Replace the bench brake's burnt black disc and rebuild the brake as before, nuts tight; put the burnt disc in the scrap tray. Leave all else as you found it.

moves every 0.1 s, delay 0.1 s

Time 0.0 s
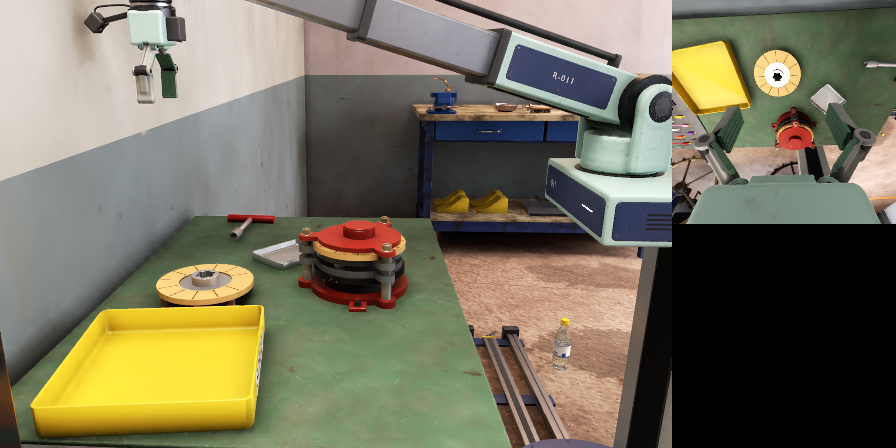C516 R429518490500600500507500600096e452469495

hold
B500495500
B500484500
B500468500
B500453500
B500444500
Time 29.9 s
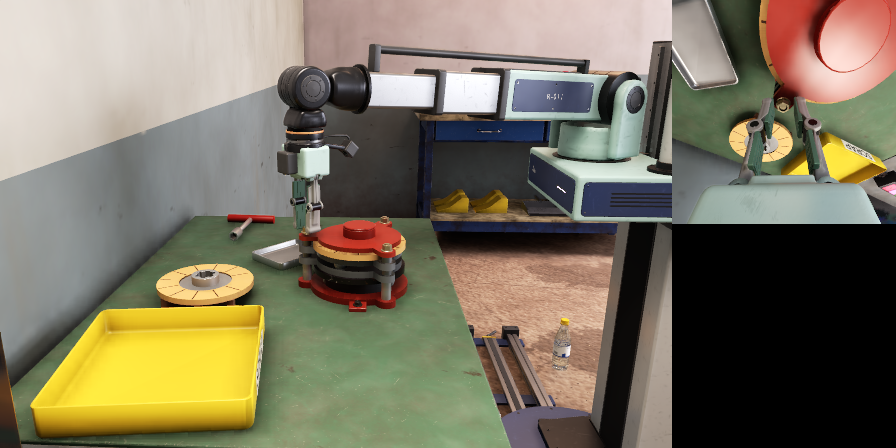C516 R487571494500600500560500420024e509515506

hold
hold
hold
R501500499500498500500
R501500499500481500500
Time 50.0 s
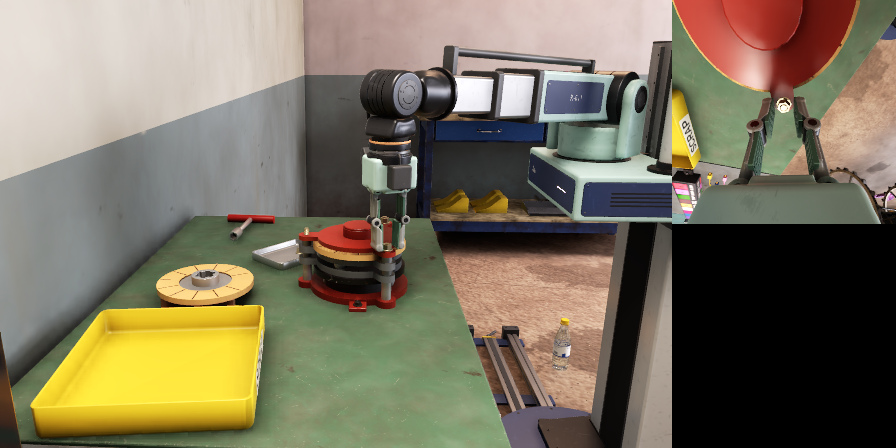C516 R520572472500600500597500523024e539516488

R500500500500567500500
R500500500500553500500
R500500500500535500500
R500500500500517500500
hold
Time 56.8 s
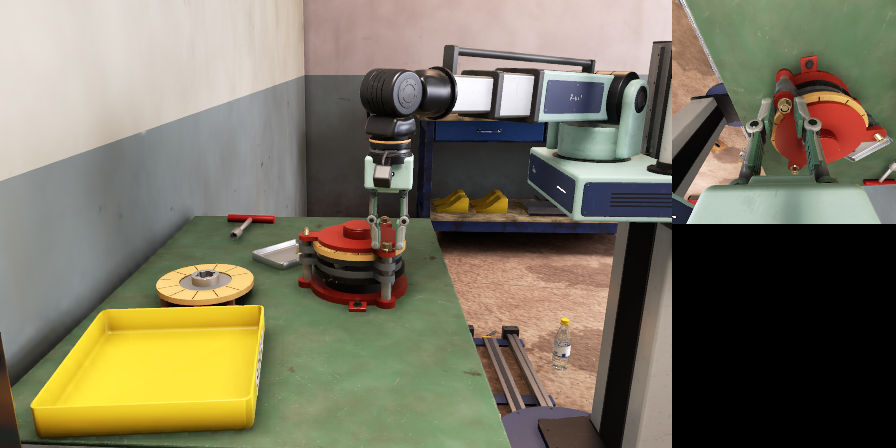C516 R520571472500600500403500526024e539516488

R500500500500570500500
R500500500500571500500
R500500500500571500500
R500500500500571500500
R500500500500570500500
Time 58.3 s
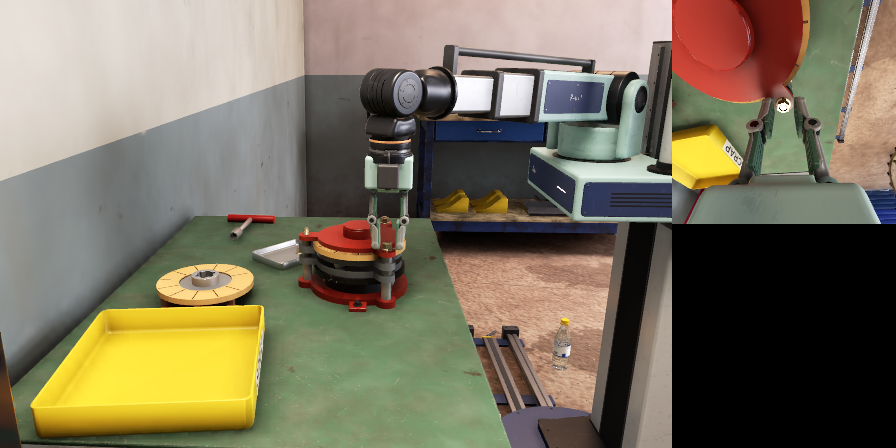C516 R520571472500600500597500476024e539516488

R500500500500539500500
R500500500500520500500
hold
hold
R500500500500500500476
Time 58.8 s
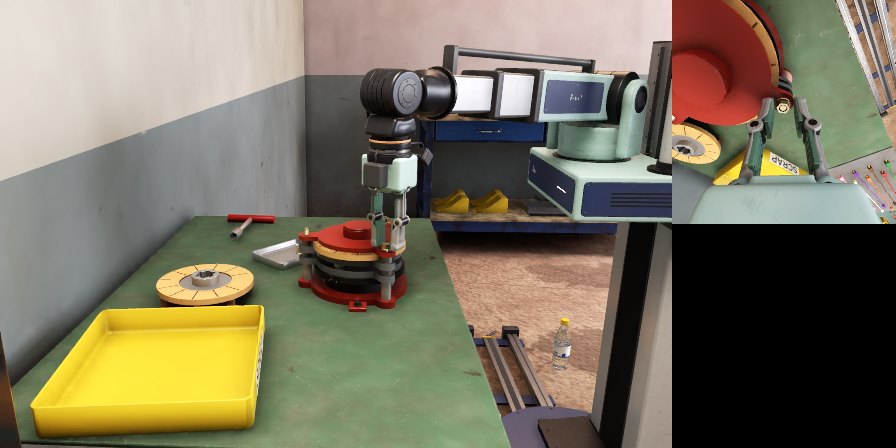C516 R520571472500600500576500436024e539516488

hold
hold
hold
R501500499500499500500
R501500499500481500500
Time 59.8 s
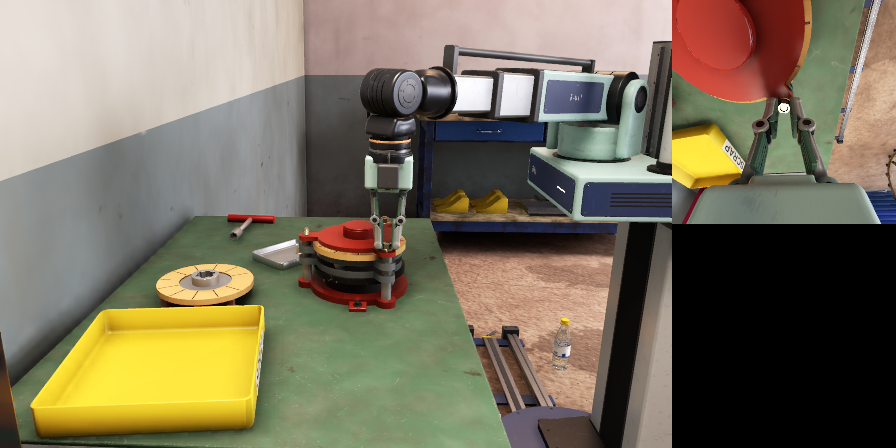C516 R520571472500600500600500498014e539516488

R501500499500429500500
R501500499500429500500
R500500499500429499500
R500500499500429499500
R500500499500429500500
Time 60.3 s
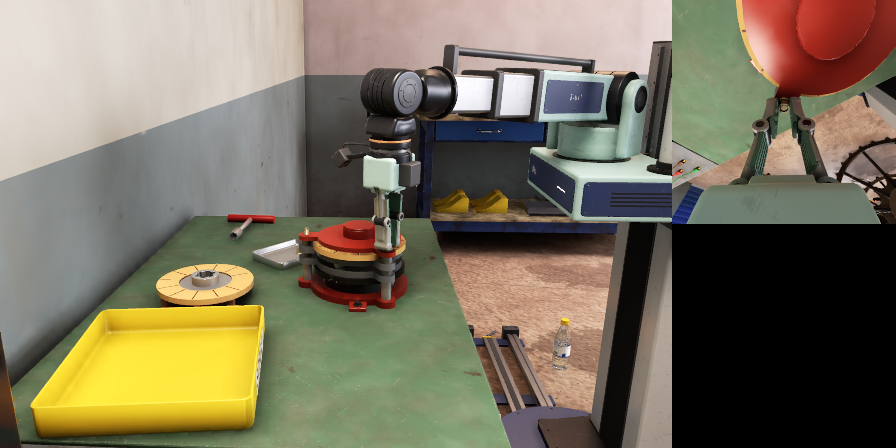C516 R520571472500600500552500586014e539516488

R501500499500429500500
R501500499500430500500
R500500499500430500500
R500500499500430500500
R500500499500429500500
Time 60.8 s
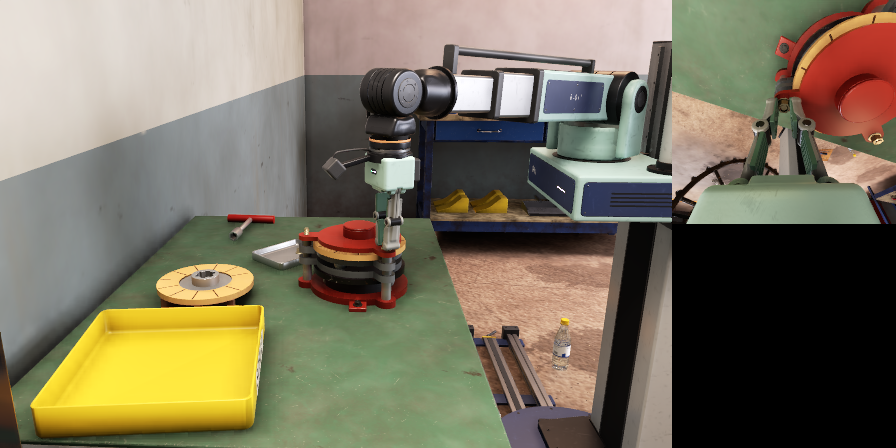C516 R520571472500600500444500583014e539516488

R500500499500429500500
R501500499500429500500
R501500499500429500500
R501500499500429500500
R501500499500429500500
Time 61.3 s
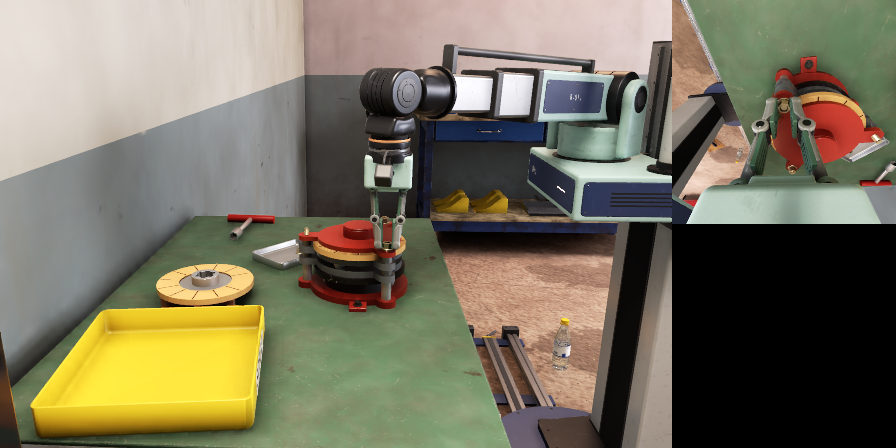C516 R520571472500600500400500492014e539516488

R501500499500430500500
R501500499500430500500
R501500499500429500500
R501500499500429500500
R501500499500429500500
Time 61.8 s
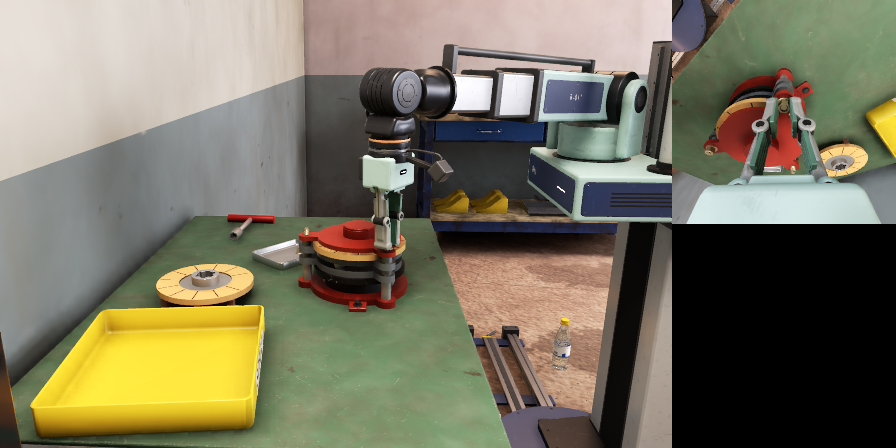C516 R520571472500600500447500415014e539516488

R501500499500430500500
R501500499500431500500
R501500499500444500500
R501500499500461500500
R501500499500480500500
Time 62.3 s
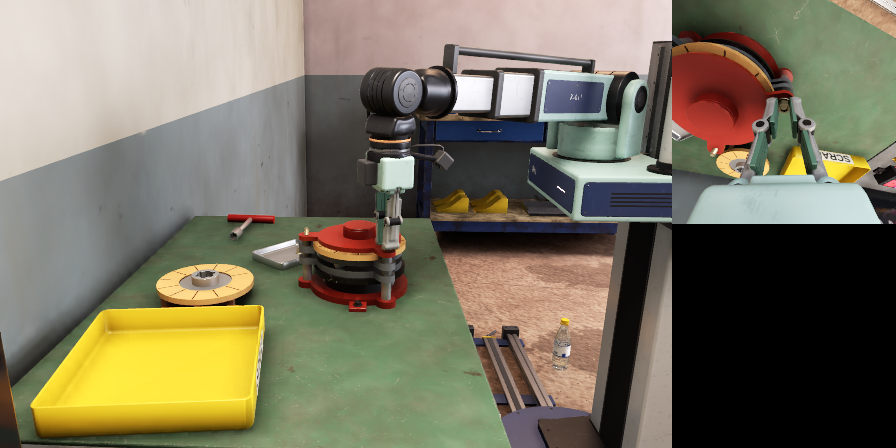C516 R520571472500600500543501410014e539516488

hold
hold
hold
R500500500500500500500
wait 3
R500500500500500500510
hold
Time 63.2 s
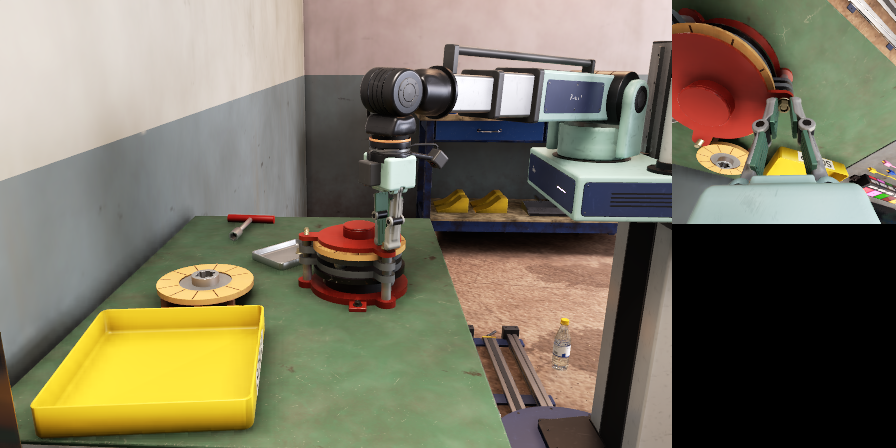C516 R520571472500600500550500413014e539516488

hold
hold
hold
R500500500500515500500
R501500499500537499500
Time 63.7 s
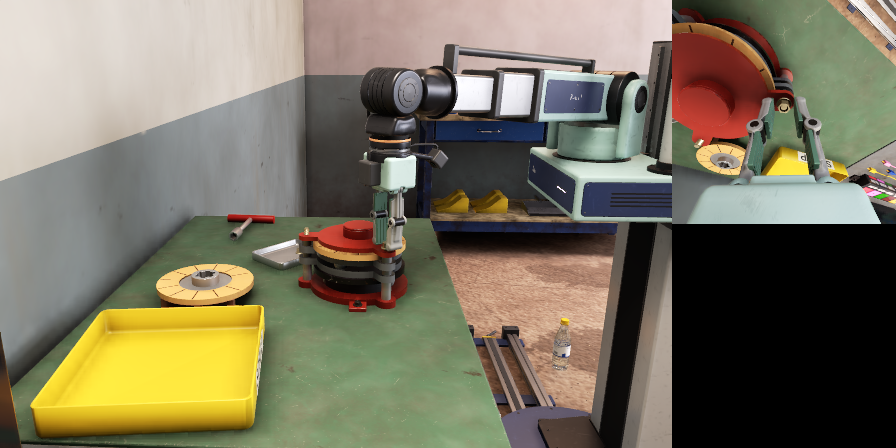C516 R520571472500600500550500413024e539516488

R501500499500557499500
R500500499500567500500
R500500500500570500500
R500500500500571500500
R500500500500571500500
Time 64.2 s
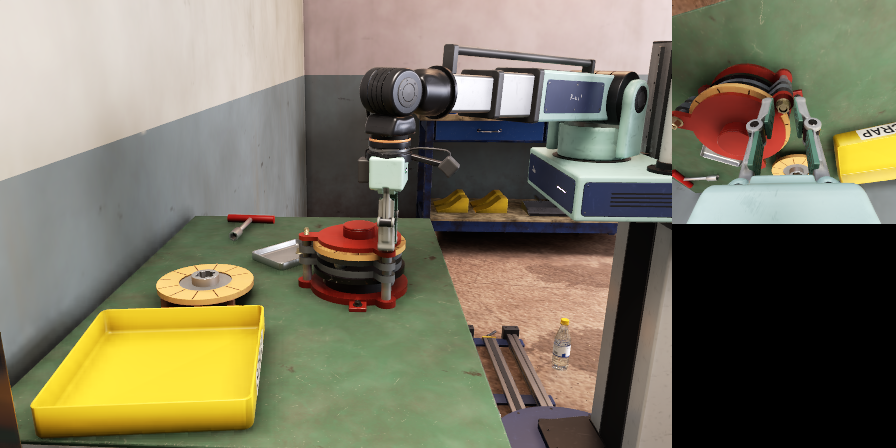C516 R520571472500600500468500405024e539516488

R500500500500570500500
R500500500500570500500
R500500500500570500500
R500500500500571500500
R500500500500571500500
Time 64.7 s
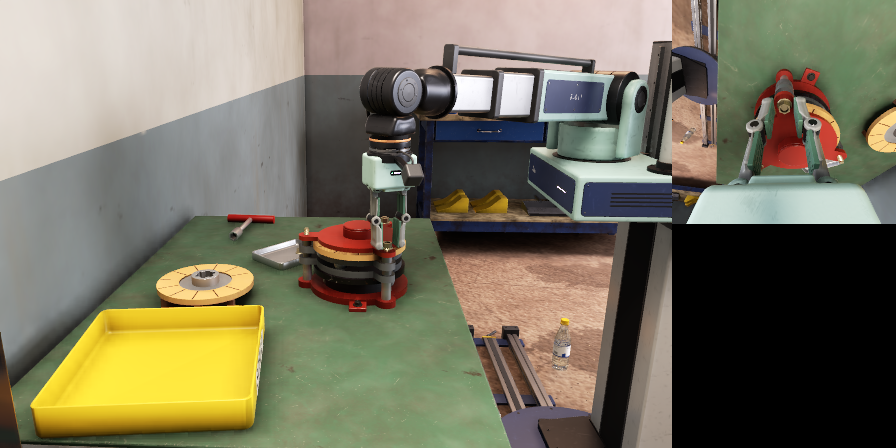C516 R520571472500600500402500480024e539516488

R500500500500571500500
R500500500500570500500
R500500500500570500500
R500500500500571500500
R500500500500571500500
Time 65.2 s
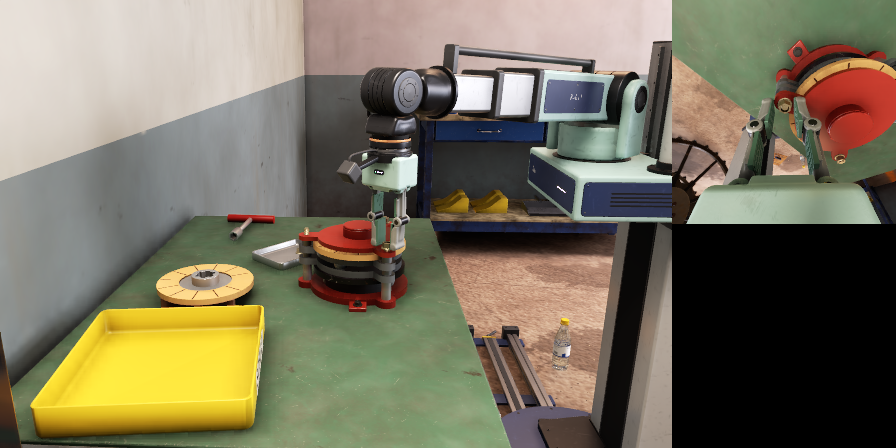C516 R520571472500600500433500575024e539516488

R500500500500571499500
R500500500500570499500
R500500500500570500500
R500500500500571500500
R500500500500571500500
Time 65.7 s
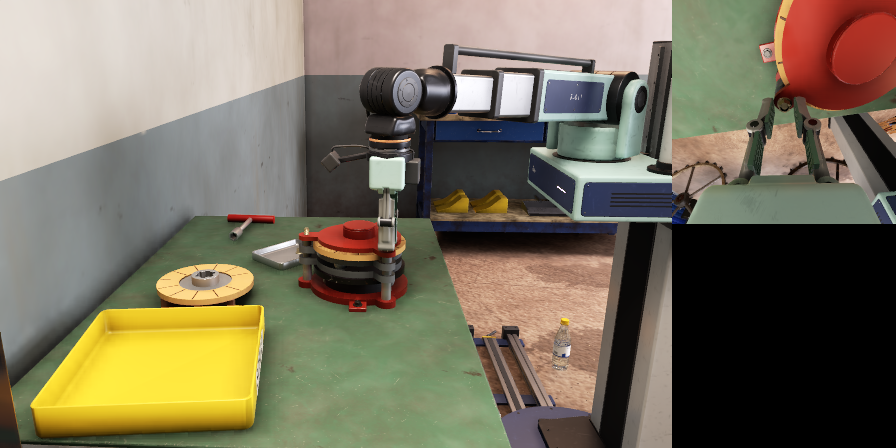C516 R520571472500600500531500595024e539516488

R500500500500571500500
R500500500500570500500
R500500500500570500500
R500500500500571500500
R500500500500571500500
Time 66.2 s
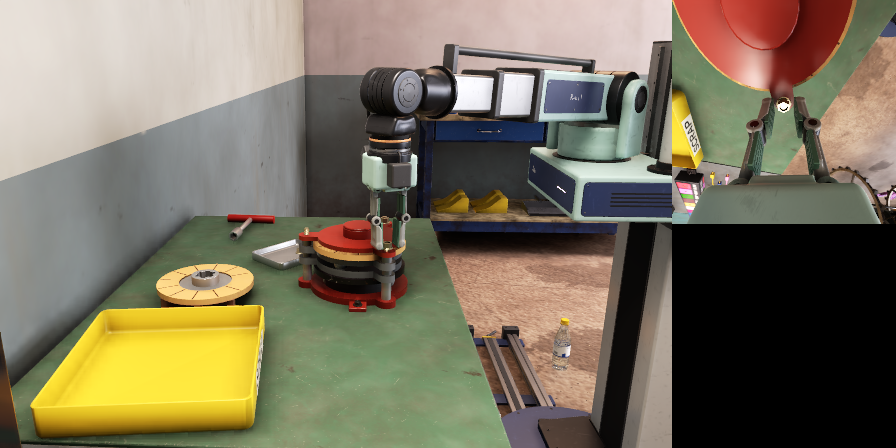C516 R520571472500600500598500521024e539516488

R500500500500571500500
R500500500500559500500
R500500500500542500500
R500500500500523500500
hold
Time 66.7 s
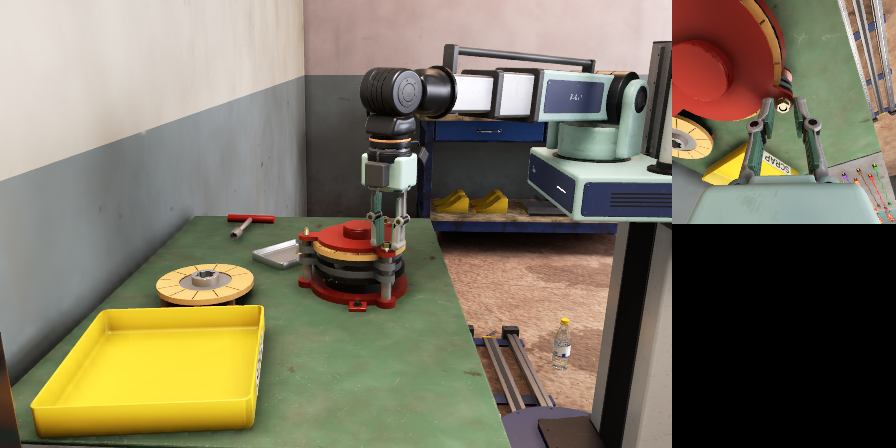C516 R520571472500600500580500440024e539516488

hold
R500500500500500500476
R500500500500500500500
hold
hold
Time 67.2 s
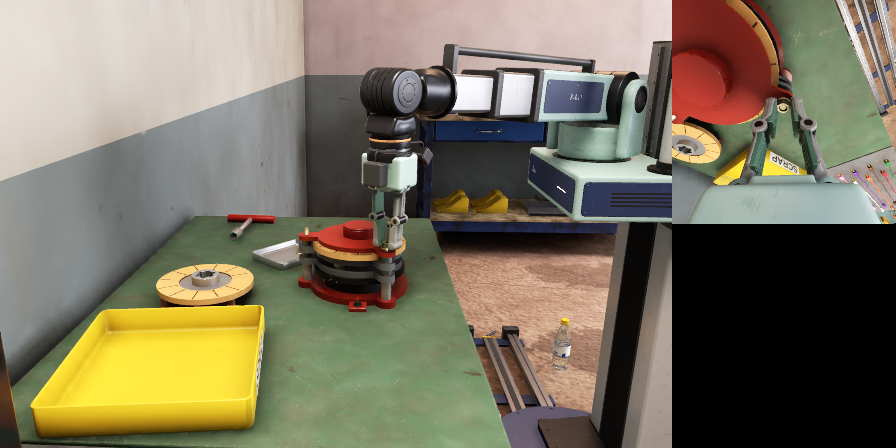C516 R520571472500600500576500435013e539516488

hold
R501500500500485500500
R501500500500463500500
R501500500500443500500
R501500500500433500500
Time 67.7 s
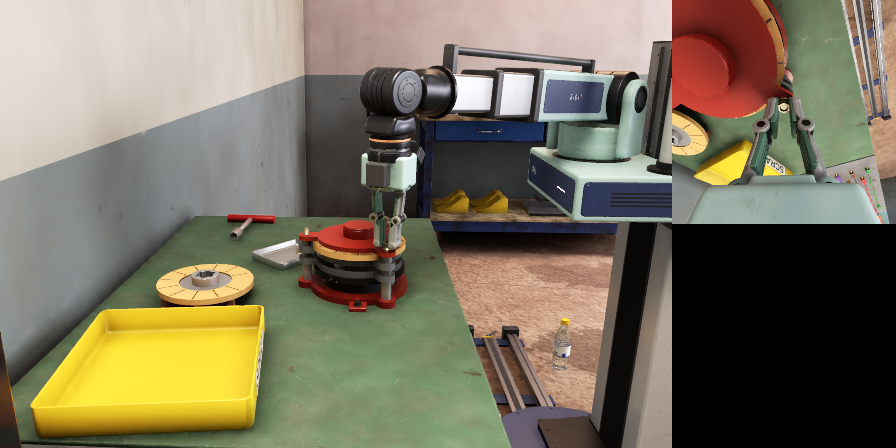C516 R520571472500600500589500455012e539516488

R501500500500429500500
R501500500500429500500
R501500500500429500500
R500500500500429500500
R500500500500429500500
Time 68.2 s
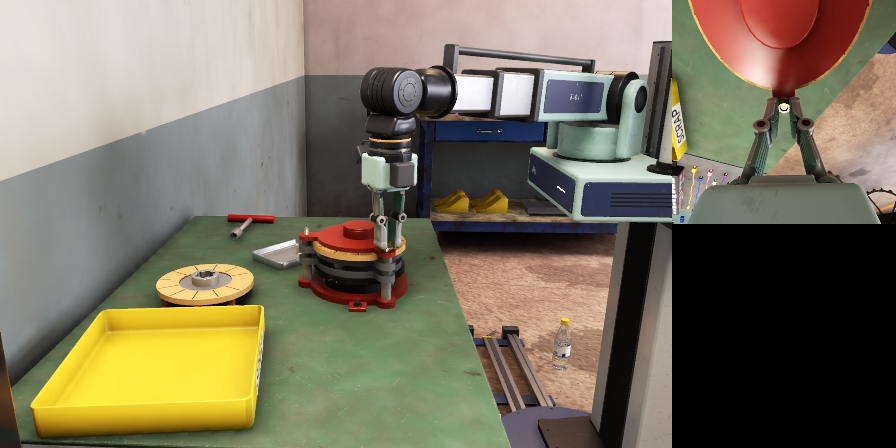C516 R520571472500600500584500554012e539516488

R500499500500429500500
R500499499500430500500
R500499499500430500500
R500499499500430500500
R500499499500429500500
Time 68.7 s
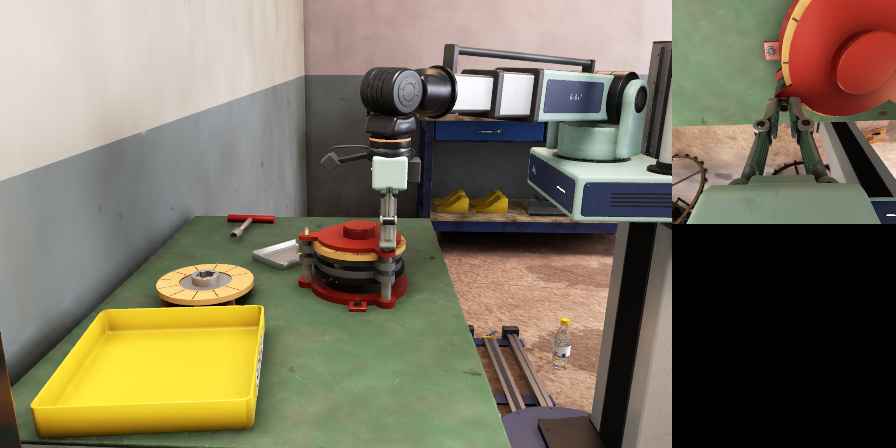C516 R520571472500600500496500600012e539516488

R500499499500429500500
R500499499500429500500
R500499499500429500500
R500499499500429500500
R500499499500429500500
